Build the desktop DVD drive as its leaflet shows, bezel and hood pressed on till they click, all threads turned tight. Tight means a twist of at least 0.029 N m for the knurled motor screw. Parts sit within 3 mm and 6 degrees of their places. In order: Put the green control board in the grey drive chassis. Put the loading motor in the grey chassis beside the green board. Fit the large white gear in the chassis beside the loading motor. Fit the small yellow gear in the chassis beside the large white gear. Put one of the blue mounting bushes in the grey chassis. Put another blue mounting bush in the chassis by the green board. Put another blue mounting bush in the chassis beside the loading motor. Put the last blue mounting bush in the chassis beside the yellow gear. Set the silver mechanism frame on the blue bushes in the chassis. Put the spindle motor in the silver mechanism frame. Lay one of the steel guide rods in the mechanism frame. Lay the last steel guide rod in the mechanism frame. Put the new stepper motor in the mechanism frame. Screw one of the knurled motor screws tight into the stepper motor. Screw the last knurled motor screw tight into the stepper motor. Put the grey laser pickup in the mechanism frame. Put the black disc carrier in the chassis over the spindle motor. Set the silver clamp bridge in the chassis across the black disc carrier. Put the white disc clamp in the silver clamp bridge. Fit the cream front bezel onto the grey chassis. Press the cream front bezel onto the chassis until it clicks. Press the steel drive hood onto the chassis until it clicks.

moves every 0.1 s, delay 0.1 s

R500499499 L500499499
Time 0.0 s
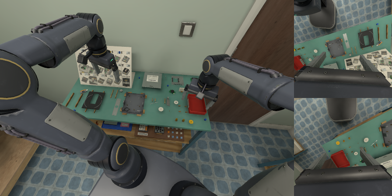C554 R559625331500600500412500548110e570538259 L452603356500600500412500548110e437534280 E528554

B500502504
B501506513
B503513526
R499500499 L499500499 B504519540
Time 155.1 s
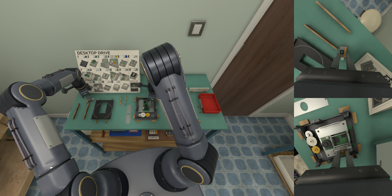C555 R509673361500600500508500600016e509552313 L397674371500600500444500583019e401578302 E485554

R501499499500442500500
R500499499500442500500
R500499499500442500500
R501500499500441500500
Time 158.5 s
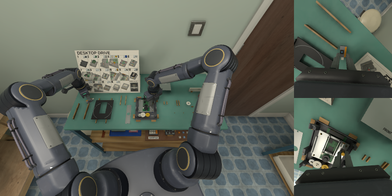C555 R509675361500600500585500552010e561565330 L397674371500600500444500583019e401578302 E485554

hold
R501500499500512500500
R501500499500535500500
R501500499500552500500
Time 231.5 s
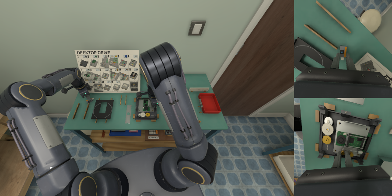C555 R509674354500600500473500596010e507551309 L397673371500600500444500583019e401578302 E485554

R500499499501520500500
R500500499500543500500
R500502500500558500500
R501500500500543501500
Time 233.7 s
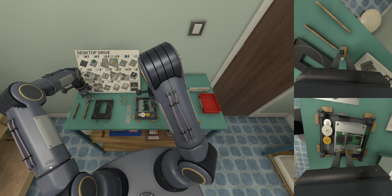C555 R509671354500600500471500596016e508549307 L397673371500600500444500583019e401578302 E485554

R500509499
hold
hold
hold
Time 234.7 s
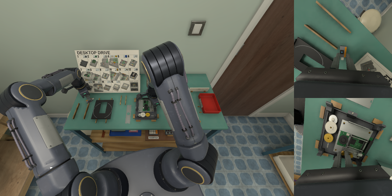C555 R509674354500600500460500592010e509550310 L397673371500600500444500583019e401578302 E485554

R500500500500510500500
R500500500500528501500
R500500499500542501500
R501500499500548500500
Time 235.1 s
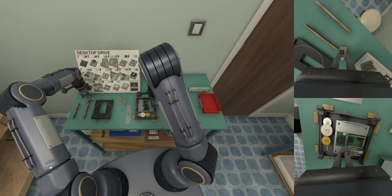C555 R509674354499600500493500600010e505552308 L397673371500600500444500583019e401578302 E485554

R501500499500540500500
R501500500500526500500
R501500500500513500500
hold
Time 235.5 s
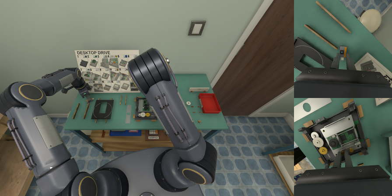C555 R509674354500600500534500594010e500554307 L397673371500600500444500583019e401578302 E485554

hold
R501499500501500500510
R501499500501500500505
hold
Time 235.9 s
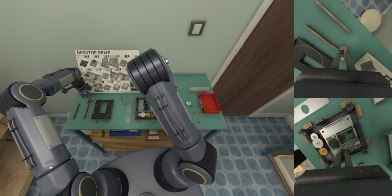C555 R509674354500600500535500594015e500553306 L397674371500600500444500583019e401578302 E485554

hold
hold
hold
R500500499500496500500
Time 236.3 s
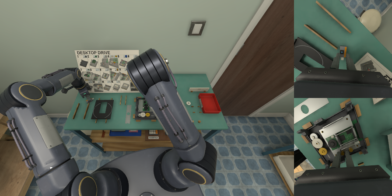C555 R509674354500600500535500594015e500553306 L397673371500600500444500583019e401578302 E485554

R501500499500479500500
R501500499500459499500
R501500499500449499500
R500499499500450500500
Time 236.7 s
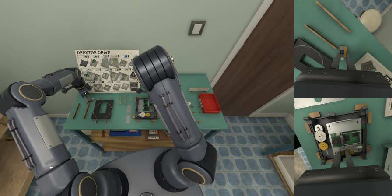C555 R509674354500600500497500600015e503552308 L397673371500600500444500583019e401578302 E485554

R501499500500468500500
R501499499500487500500
hold
hold
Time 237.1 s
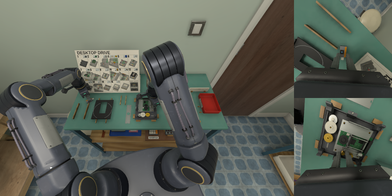C555 R509674354500600501459500591015e509550310 L397673371500600500444500583019e401578302 E485554

R501500499500501500485
hold
hold
hold
R501499500500502500500
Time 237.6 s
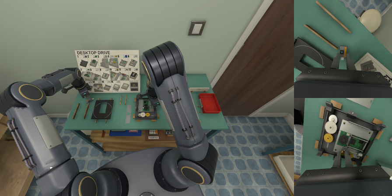C555 R509674354500600500460500592010e509550310 L397673371500600500444500583019e401578302 E485554

R501499500500511500500
R500499499500520500500
R500499499500525500500
R501499499501526500500
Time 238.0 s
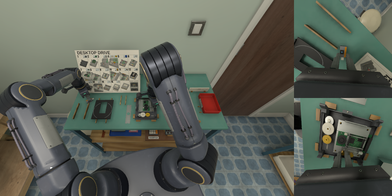C555 R509674354501600500478500598010e506551309 L397673371500600500444500583019e401578302 E485554

R501499500501527501500
R501499500500527501500
R501500500500527500500
R500499500501525500500
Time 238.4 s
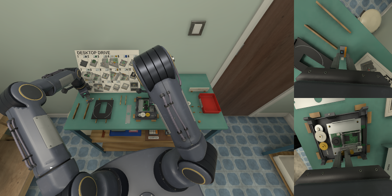C555 R509674354500600500512500599010e503552308 L397673371500600500444500583019e401578302 E485554

R500499500501516500500
hold
hold
R501499500501500500510
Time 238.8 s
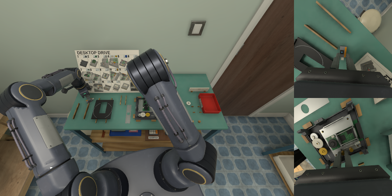C555 R509674354500600500535500594010e500554307 L397673371500600500444500583019e401578302 E485554

R501499500501500500506
hold
hold
hold
hold
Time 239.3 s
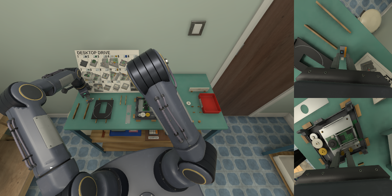C555 R509674354500600501535499594020e500553306 L397674371500600500444500583019e401578302 E485554

R501500499500496500500
R501500499500479500500
R501500499500459500500
R501499499499449500500
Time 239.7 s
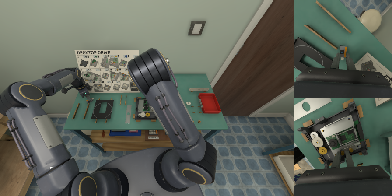C555 R509674354500600501516499599016e504552308 L397674371500600500444500583019e401578302 E485554

R500499499500451500500
R500499499500468500500
hold
hold
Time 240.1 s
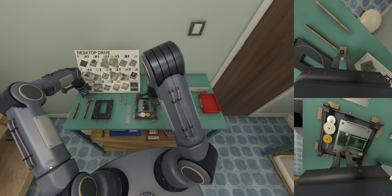C555 R509674354500600500460500592016e510550310 L397673371500600500444500583019e401578302 E485554

R501500500500500500500
hold
hold
R500499499500501500484
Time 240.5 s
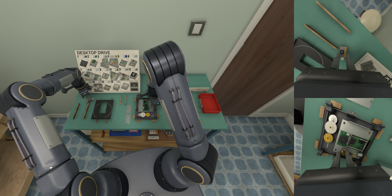C555 R509674354500600500460500592016e510550310 L397673371500600500444500583019e401578302 E485554

hold
hold
hold
hold
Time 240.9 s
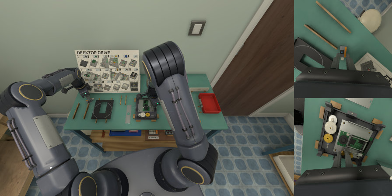C555 R509674354500600500460500592010e509550310 L397673371500600500444500583019e401578302 E485554

hold
hold
R501499499500503500500e495502499
R501499499500507500500
R501499499501509500500
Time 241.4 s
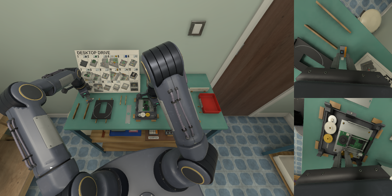C555 R509674354500600500463500593010e509551310 L397673371500600500444500583019e401578302 E485554

R501500499501509500500
R501499499500497500500
hold
hold
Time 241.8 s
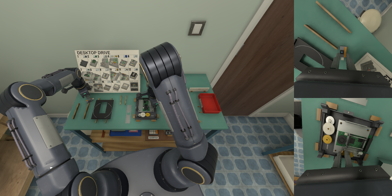C555 R509674354500600500466500594010e508551309 L397673371500600500444500583019e401578302 E485554

hold
hold
L501499499500500500514
hold
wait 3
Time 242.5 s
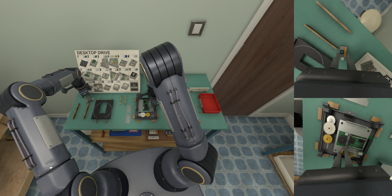C555 R509674354500600500465500594010e508551309 L397673371500600500444500583033e401578302 E485554

hold
L500501499
L501506500
L501510500
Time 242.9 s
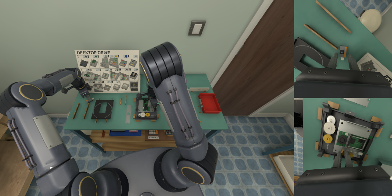C555 R509674354500600500465500594010e508551309 L397674371500600500444500583033e401578302 E485554

L501511500
L501508499
L501505499
L501503499
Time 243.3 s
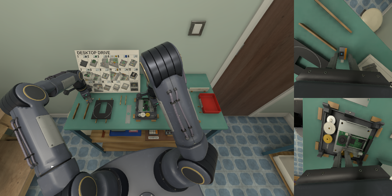C555 R509674354500600500465500594010e508551309 L397678372500600500444500583033e401580303 E485554

L500501499
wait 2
R500500500500500500510 L501499499500500500467
R500500500500500500506
hold
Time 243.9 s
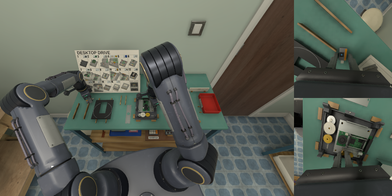C555 R509674354500600500465500594010e508551309 L397679372500600500444500583033e401581304 E485554

R501499499
hold
R501499499
hold
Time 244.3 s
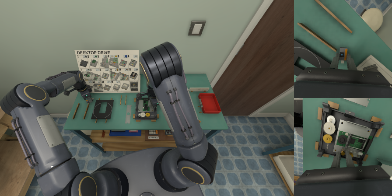C555 R509674354500600500465500594016e508551309 L397679372500600500444500583023e401581304 E485554

R500494499 L501494499
R501487499 L501487499
R503477500 L502480499
R506471500500498500500 L505476499500501500500
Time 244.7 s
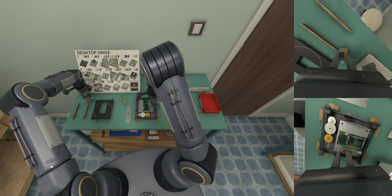C555 R509671354500600500465500594016e508549308 L397676371500600500444500583023e401580303 E485554

R517473502500492500500 L513478498500502500500
R532482504500485500500 L524483498500504500500
R546492506499480500500 L536491497500506500500
R553497507499476500500 L544496496500507500500
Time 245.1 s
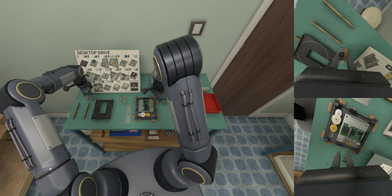C555 R521661356500600500448500586016e520543305 L406668371500600500449500586023e404573301 E485554

R557499508500475500500 L550499495500508500500
R556499508500474500500 L553499495500509500500
R557499508500474500500 L556499495500509500500
R557500507500474500500 L556499495500509500500
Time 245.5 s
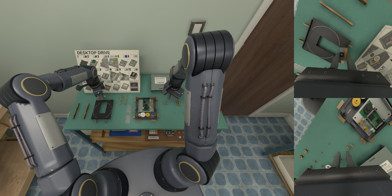C555 R541661359500600500424500565016e533542308 L424668369500600500458500591023e410569303 E485554

R557500507500474500500 L555500494500509500500
R555499507500474500500 L554500495500509500500
R550501507500477500500 L556500495500509499500
R542505506500481500500 L556499495500510499500
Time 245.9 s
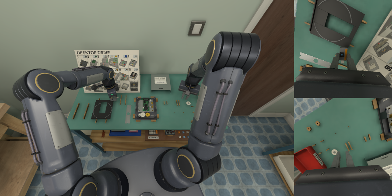C555 R566662362499600499405499530016e552545311 L450668367499600500472500596023e422567306 E485554

R526515503500487499500 L554499494500510500500
R512523500 L554499494500509500500
R502524499501498500500 L554499495500509500500
R500521499 L555500495500509500500
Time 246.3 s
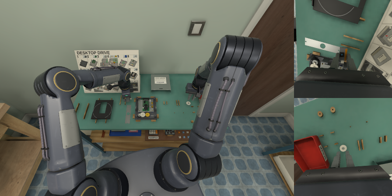C555 R573668363500600499402500518016e556548315 L470668365499600500483500599023e431568309 E485554

R499513499 L553500495500509500500
R499505499 L549499495500508500500
R499500499 L543499495501507499500
L535501495501506499500
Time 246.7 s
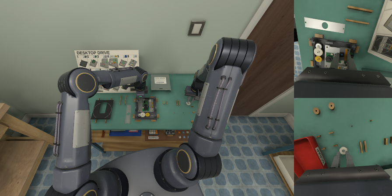C555 R573673363499600500402499518016e557552319 L493668363499600500497500600023e447571312 E485554

L522506497e513512506
R499499499 L510511498500502500500
L501510499
L499505499
